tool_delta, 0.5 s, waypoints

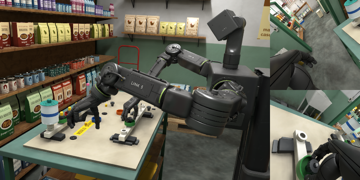R 1 496 1166, 2 100 2, -85 3 -52, 35, tips 12 15 105, 20 63 105, 5 63 105, -8 34 55, -18 33 50. L -148 333 712, 0 100 0, 100 0 -4, 69, tips 13 2 105, 20 -80 105, 5 -80 105, -8 -33 55, -18 -33 50. Base. Camera 598, 1 28 96, 100 -5 0

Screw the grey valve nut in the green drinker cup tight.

R498502498499498403501t500500500i500500500m500500500r500499500l500500500 L500500500500500500499t500499500i500500500m500500500r500499499l500500500 B500500500
